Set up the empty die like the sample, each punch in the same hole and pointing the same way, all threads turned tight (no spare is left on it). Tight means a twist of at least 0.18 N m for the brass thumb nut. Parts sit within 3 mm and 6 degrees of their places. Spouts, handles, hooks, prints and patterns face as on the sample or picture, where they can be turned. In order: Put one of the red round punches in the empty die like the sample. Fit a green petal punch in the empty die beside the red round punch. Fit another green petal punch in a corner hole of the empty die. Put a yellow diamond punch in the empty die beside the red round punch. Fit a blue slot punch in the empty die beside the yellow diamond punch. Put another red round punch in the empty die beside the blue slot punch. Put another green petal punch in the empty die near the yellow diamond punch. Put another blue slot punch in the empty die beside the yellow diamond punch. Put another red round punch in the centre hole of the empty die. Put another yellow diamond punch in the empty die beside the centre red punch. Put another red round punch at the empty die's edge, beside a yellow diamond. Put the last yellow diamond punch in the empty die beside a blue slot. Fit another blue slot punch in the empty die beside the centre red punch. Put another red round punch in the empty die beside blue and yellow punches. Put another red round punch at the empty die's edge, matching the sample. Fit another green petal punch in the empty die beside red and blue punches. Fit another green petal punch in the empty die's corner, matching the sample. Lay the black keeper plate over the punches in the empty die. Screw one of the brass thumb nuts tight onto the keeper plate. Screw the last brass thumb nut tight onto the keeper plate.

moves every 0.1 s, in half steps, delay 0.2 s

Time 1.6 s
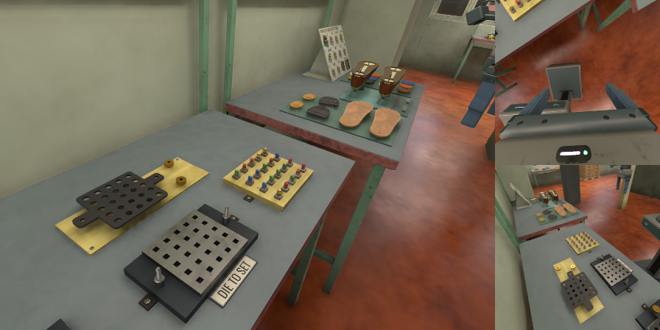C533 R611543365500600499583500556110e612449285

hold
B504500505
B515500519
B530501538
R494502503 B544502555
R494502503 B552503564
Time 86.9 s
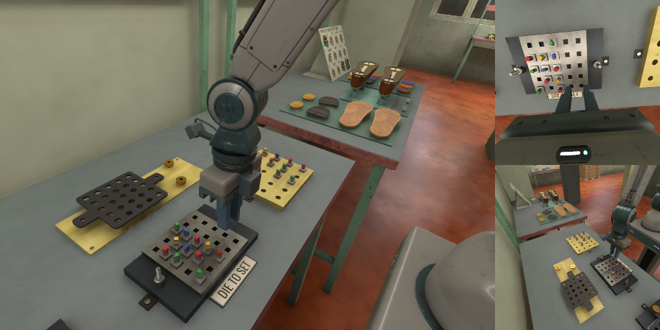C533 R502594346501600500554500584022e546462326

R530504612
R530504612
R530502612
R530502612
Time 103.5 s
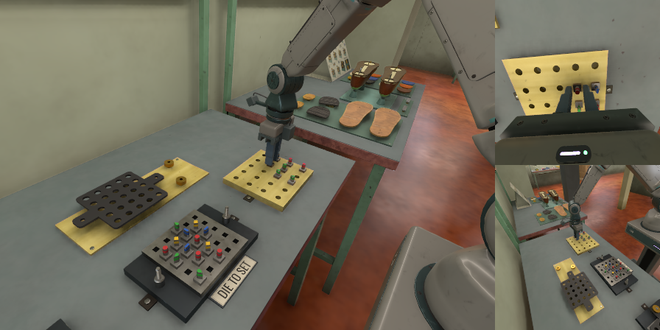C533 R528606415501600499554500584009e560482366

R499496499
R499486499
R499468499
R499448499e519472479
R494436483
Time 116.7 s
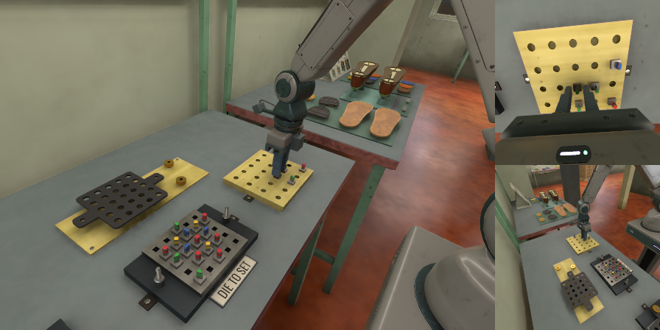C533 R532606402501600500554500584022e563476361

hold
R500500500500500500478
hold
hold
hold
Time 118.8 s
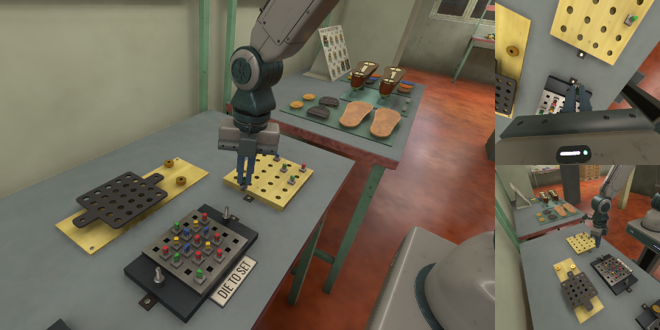C533 R506589366501600499599499487006e549463331

R457526438500546500500e464512474
R473538461500524500500
R488542483499510501500
R496534496
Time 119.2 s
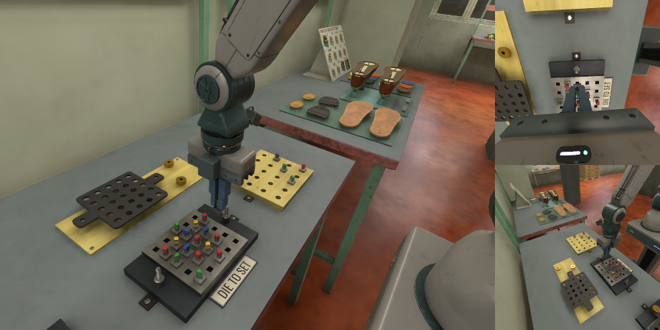C533 R495593351501600500585499447006e540464322

R500522500
hold
hold
hold
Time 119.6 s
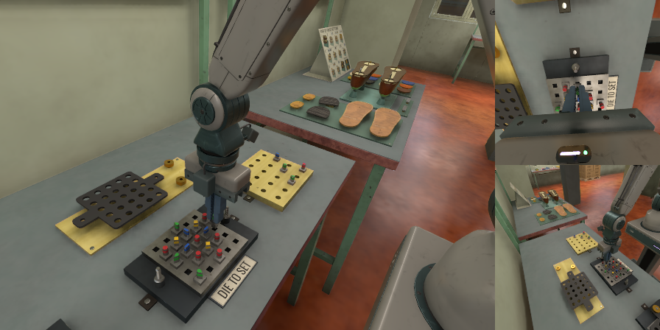C533 R495599350500600499584499445006e535467324

R500500500
R500502500
R500506500
R500508500
R500510500501500499500
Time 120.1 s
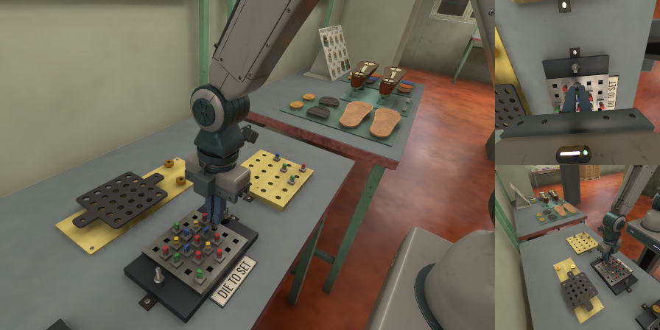C533 R495600350500600500584500445006e535467324

R500512500
R500512500
R501510501
hold
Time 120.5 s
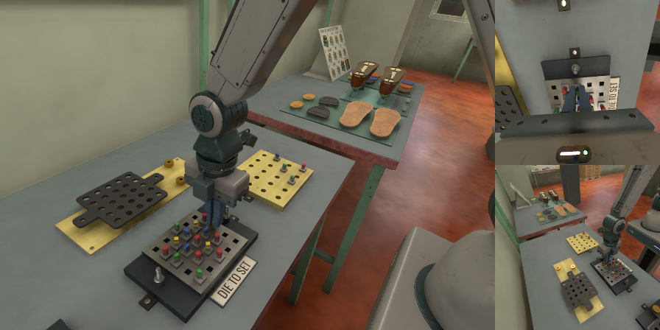C533 R494602350501600500584499445006e533469324

hold
R500500500
hold
R500500500500500500510
R500500500500500500508
hold
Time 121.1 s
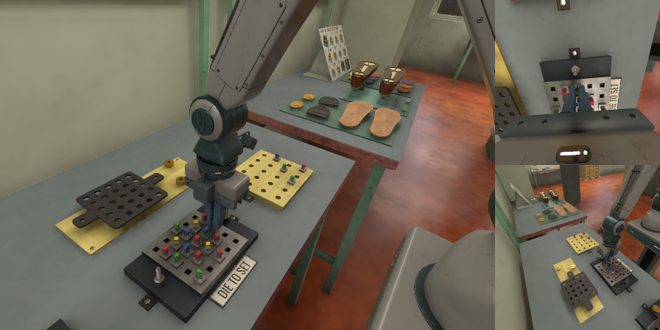C533 R495603350501600500584499445006e533469324

hold
R500496500
R500488500
R501478501500500500508
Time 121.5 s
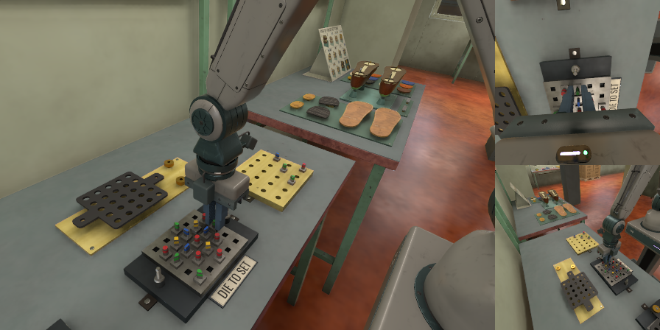C533 R495603350501600500584499445014e532469324

R507464507500498500500
R519458518500490500500
R538466541500472500500
R557482559500452500500
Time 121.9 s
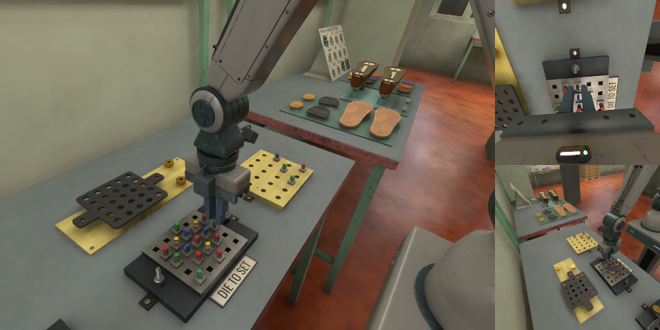C533 R495598350501600500584499446014e535467323

R569494572500432500500
R572500575500420500500
R575504575500416500500
R575504575500414500500
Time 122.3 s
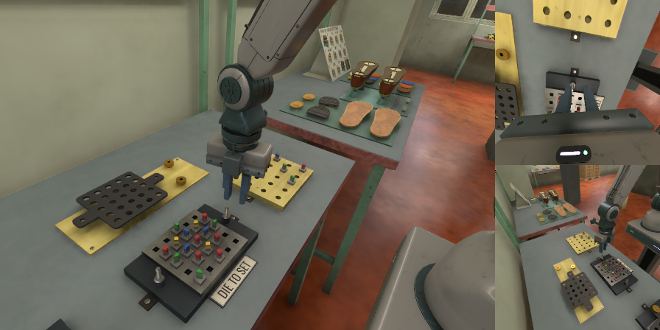C533 R506594361501600500597499475022e545463329

R574504576500414500500
R572504575501414499500
R572504575501416499500
R571508571500422500500
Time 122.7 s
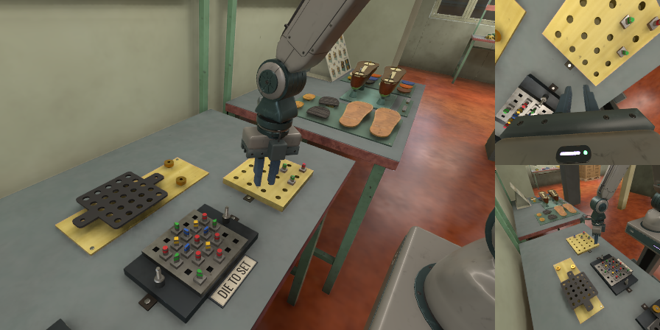C533 R521594377500600500593500536022e557464341

R565518565500440500500
R552530553500460500500
R530540533500480500500
R515542516
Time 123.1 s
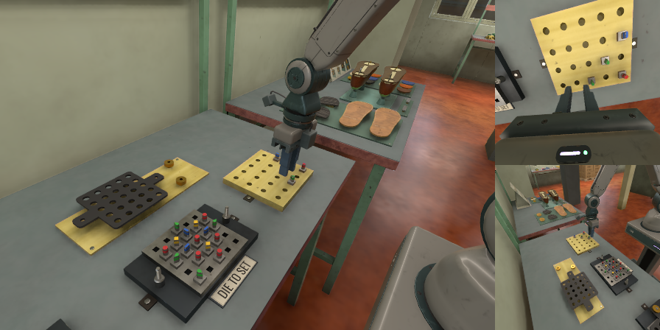C533 R536597391500600500562500579022e568467351

R506532505
R501520501
R500510500
R500504500
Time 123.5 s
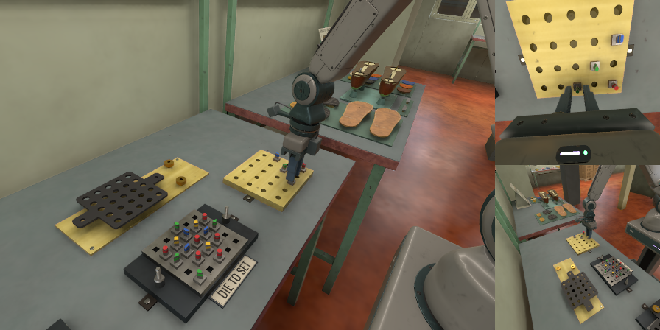C533 R541604396500600499554500584022e569472359

hold
hold
R500498500500500500478
hold
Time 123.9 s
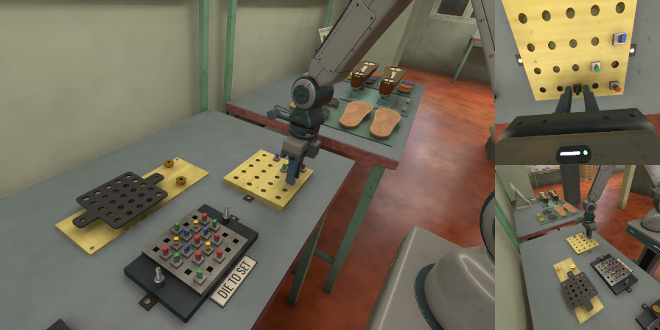C533 R541606396500600500554500584022e569473359

R500500500
hold
R500498500
R500488500e508492494
R500474500e512486487
R500458497e516478477
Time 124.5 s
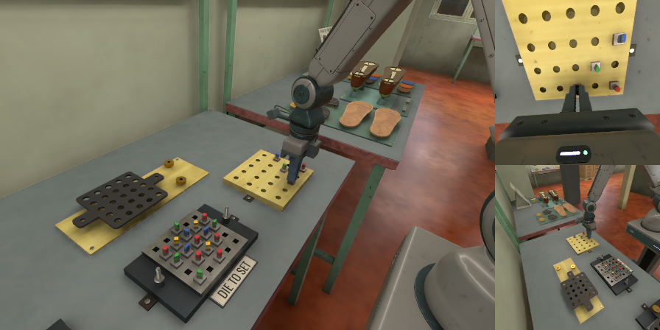C533 R541606396500600500554500584006e569473359

R497448494500498500500e516472468
R492448488501490499500e513472466
R485454478501478499500
R479466467500460500500
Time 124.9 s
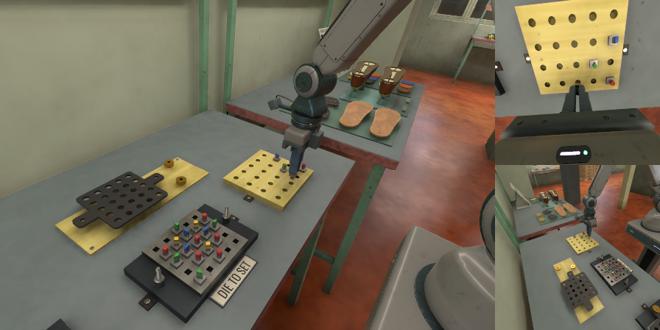C533 R540598396500600500554500584006e572468355

R473476459499442499500
R471488454500424500500
R470494453500412500500
R468498452500406500500
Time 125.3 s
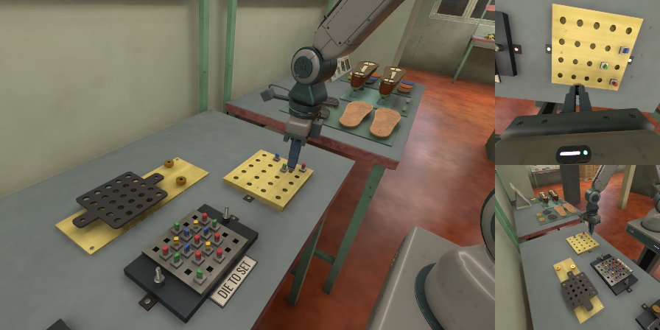C533 R536590389501600500529499596006e574464348

R468500452500404500500
R468500452500406500500
R468500452500406500500
R468500452501406499500
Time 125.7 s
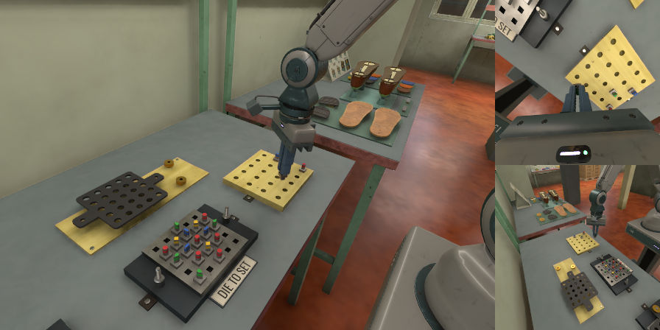C533 R530590379501600501464500593006e574463347

R470500453501404499500
R470498450499404499500
R468498452497406500500
R468500452499406501500
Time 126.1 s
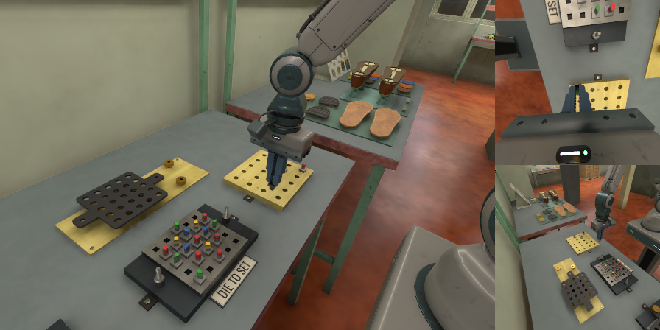C533 R523590369501600502412500548006e574463347

R468500452500406500500e501514523
R470500450500406500500
R470500453500408500500
R470502453500414500500
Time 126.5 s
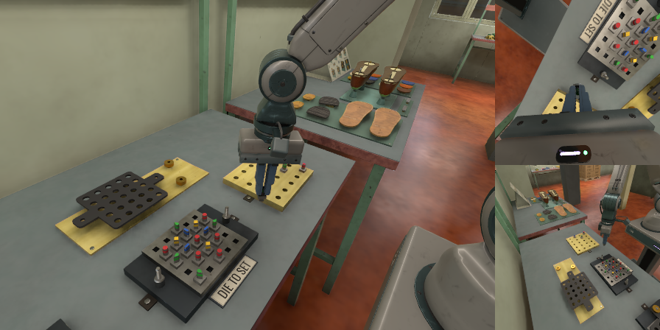C533 R517590359501600501402501481006e574465351

R470504453499426499500
R471512452497444500500
R474520457499462501500
R480534468500480500500
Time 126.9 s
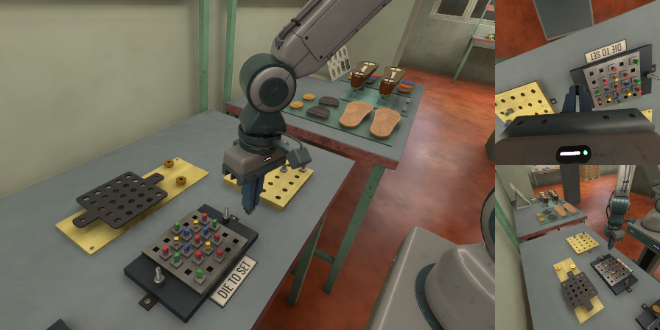C533 R510590349501600501431501427006e572469356

R489540482
R495536493
R500524497
R500512500
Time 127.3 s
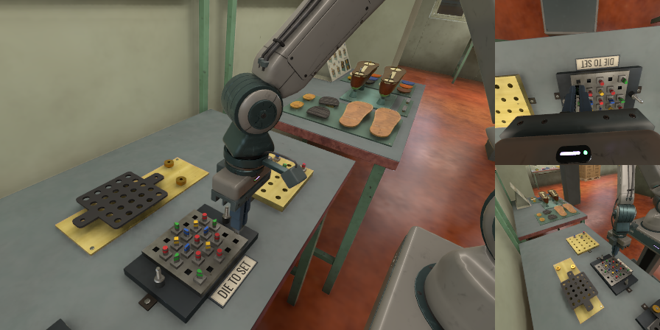C533 R506596343501600501446501416006e564474359

hold
hold
hold
hold
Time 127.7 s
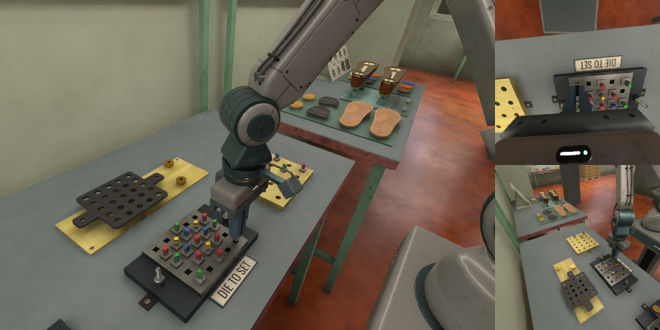C533 R506600343501600501445501416006e561475360

R500502500
R500504500
R500508500
R500510500
R500512500
R500512500500498500500
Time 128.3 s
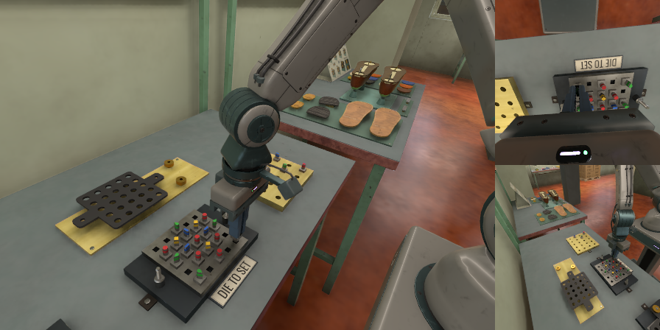C533 R506601343501600501445501416006e560476360

R500510500
R500506500
hold
hold
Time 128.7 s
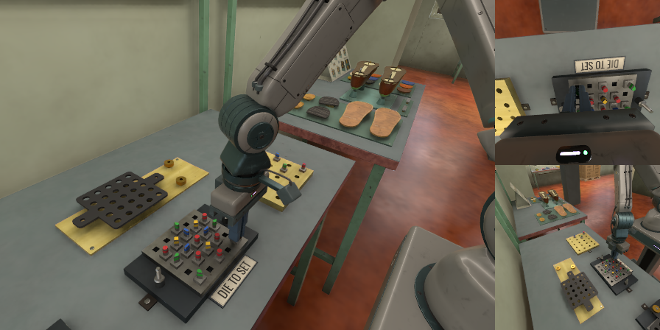C533 R506603343501600501446501416006e559477361

R500500500500500500510
R500500500500500500508
hold
hold
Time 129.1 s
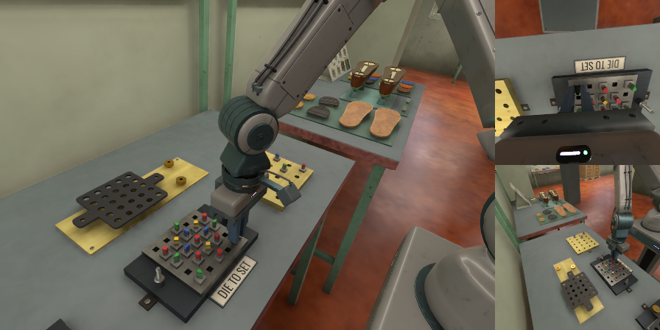C533 R506603343501600501446501416016e559477361

R500498500
R500490500
R501480501
R500472503
R496468504500500500532
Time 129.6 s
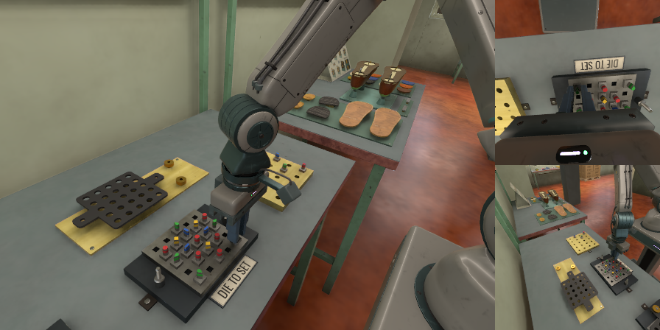C533 R506602342501600501446501416014e559477361

R488470508500502500500
R481476515500508500500
R477484519500516500500
R474490522500526500500
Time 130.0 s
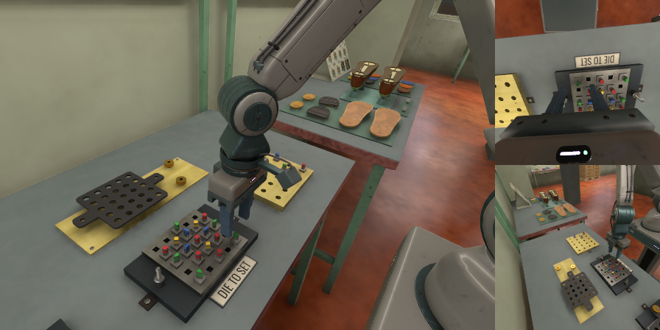C533 R504596344501600501445501417046e563474359

R471494522500540500500
R471496522500554500500
R473498524499566499500
R473500524499576499500e479502494
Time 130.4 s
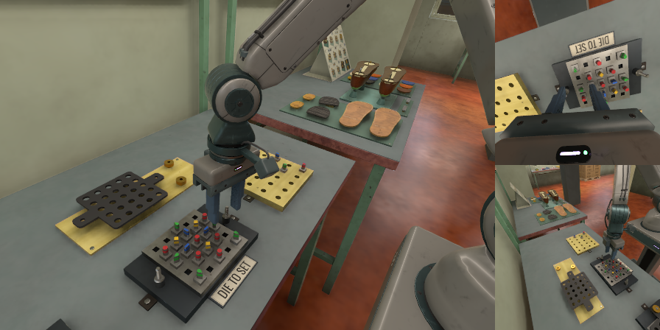C533 R498594348501600500427501432046e561474359

R471500522500584500500e476502491
R471500522500590500500
R471500522500592500500
R473502524499592499500
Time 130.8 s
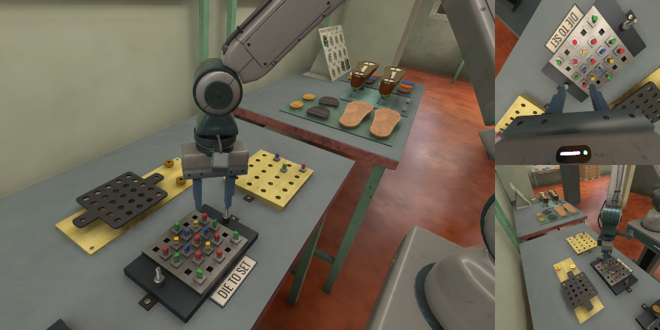C533 R492594353501600500402501482046e557475357

R471502522499590499500
R472500521500590500500
R472500521500590500500
R473500524500592500500
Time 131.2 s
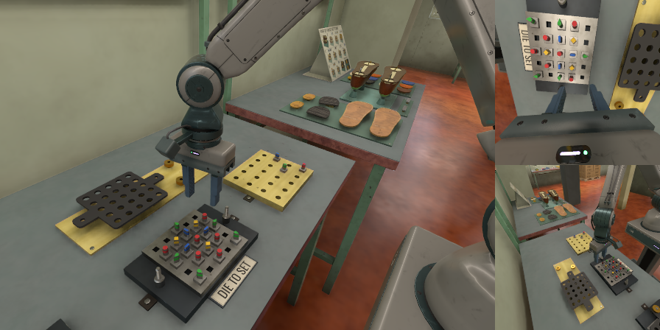C533 R486594358501600498411502547046e550475354

R471502525499592499500
R471502522500590497500
R472500521500590497500
R471500522500592500500
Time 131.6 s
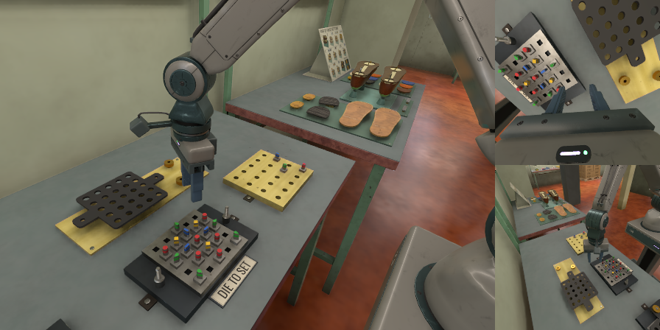C533 R481594363500600498460502591046e544475350

R473500524500592500500
R473502524500590500500e473512488
R471502522501590499500e473514488
R473502524501592499500e470514486
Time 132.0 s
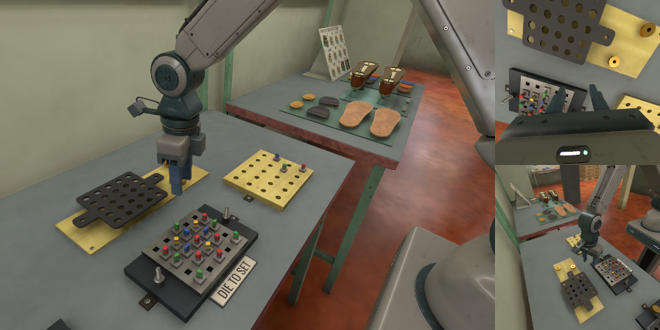C533 R475594368500600498525502597046e537477347

R471500522500592500500
R471500522500592500500
R473500524499590499500
R473502524500590500500
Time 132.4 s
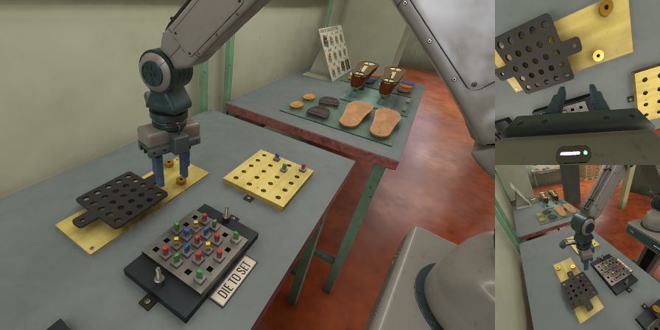C533 R468594372500600499579501561046e531480344

R473500524501590499500
R473502524501588499500
R471502522500578500500
R473504524500568500500
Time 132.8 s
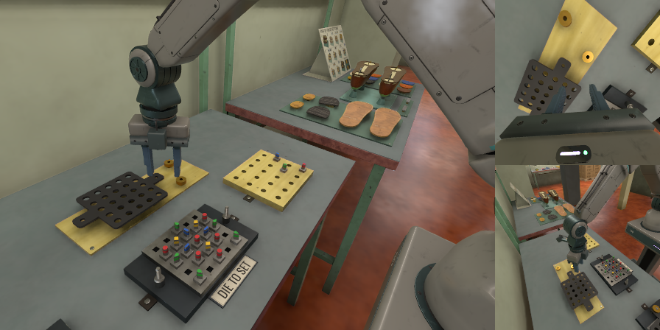C533 R463594377500600500600500500046e524484340

R473504524500554500500
R472508521500542500500
R481510518500528500500
R486512512500518500500
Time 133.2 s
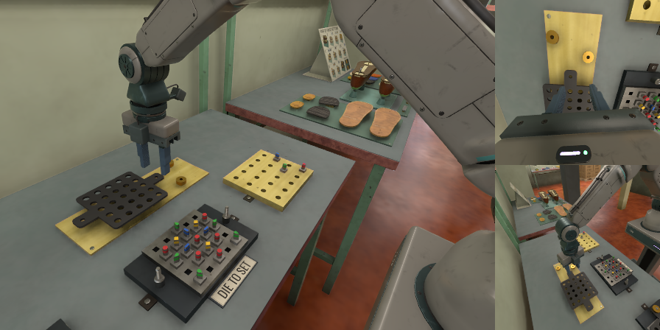C533 R457595382501600500589499455046e518490339

hold
hold
R500500500
hold
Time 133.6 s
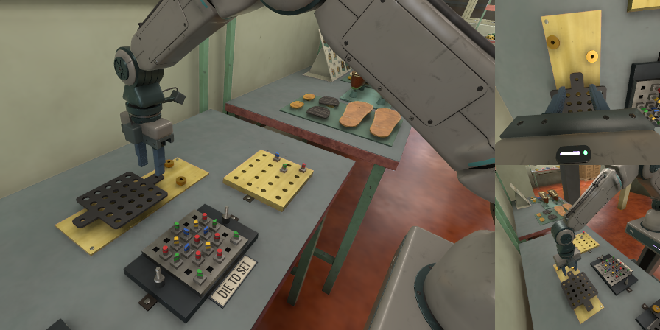C533 R454597384501600500584499445046e515494339

R500502500
R500508500
R500518500
R500532500
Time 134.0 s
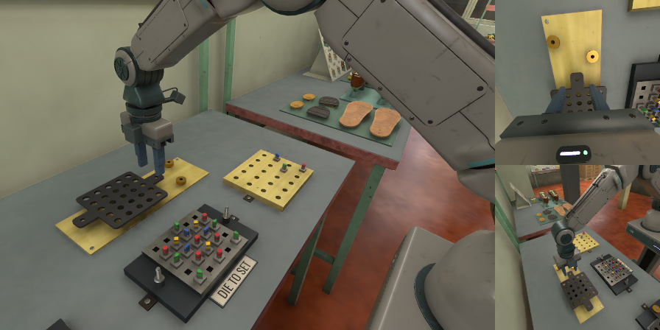C533 R454597384501600500584499445046e515495339

R501540501
R501534501
R500524500
hold
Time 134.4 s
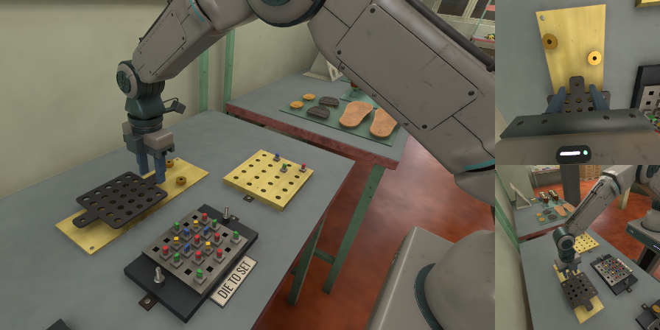C533 R454604385501600500584499445046e513498340

hold
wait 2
R500500500500500500460
R500500500500500500460
R500500500500500500460
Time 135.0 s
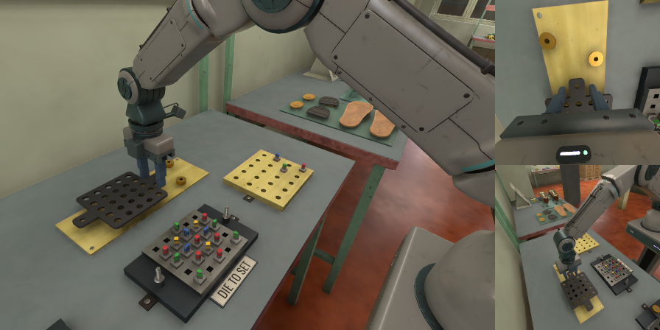C533 R454606384501600500584499445046e513499341

R501500501500500500490
R501498501500500500490
R500492500500500500490
R500484500
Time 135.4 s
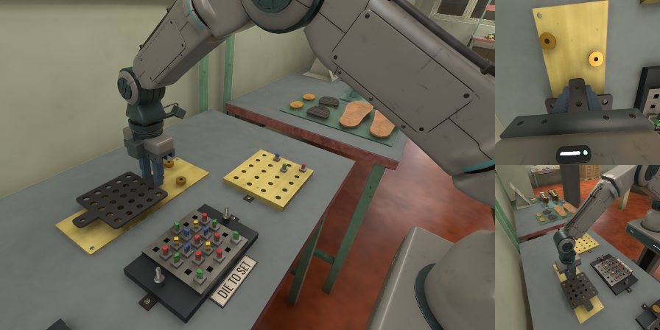C533 R454606385501600500584499445029e513499341

R500470500
R506460497
R521454486
R539458473
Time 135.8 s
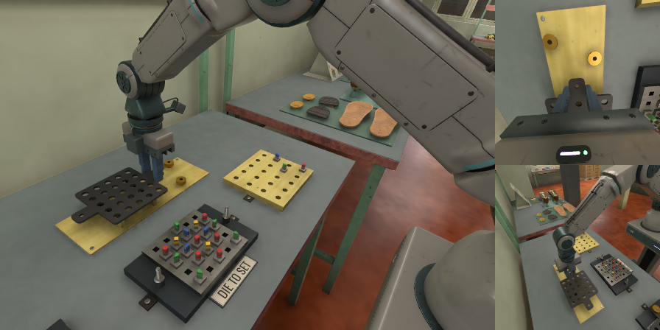C533 R454602385501600500584500445029e513498340

R557472462
R568486456
R573494453
R572498452
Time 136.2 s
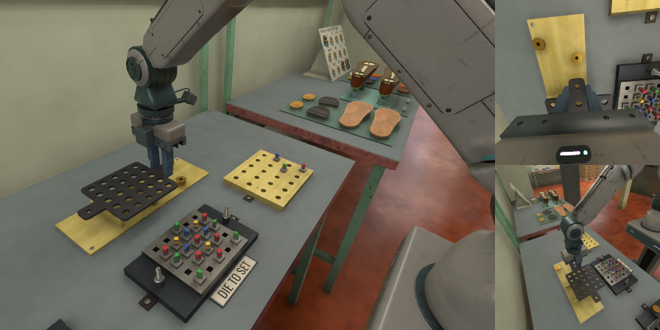C533 R463595379500600500584500445029e519487336

R570500453e539454482
R570498453e540458483
R572498455e540460480
R569498455e537464480
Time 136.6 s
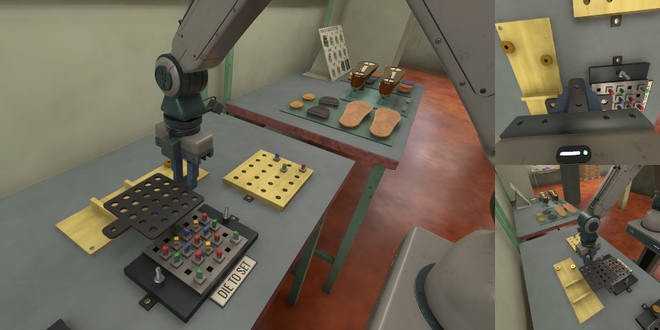C533 R478595369500600500584500445029e527476331

R562500459e532470483
R554504465e526478486
R543508471e518486489
R533510479e511492494
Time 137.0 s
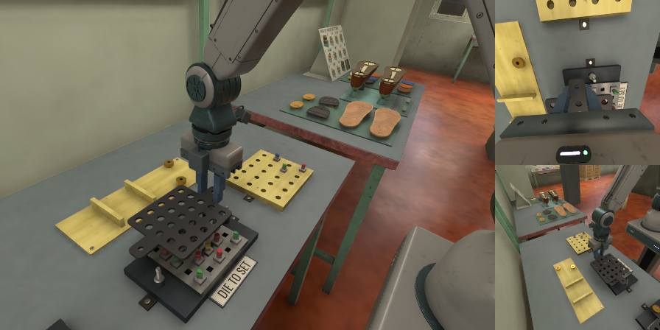C533 R492595360500600500584500445029e535468327

R521512486e503498500
R511512494e499502504
Re499502504
hold
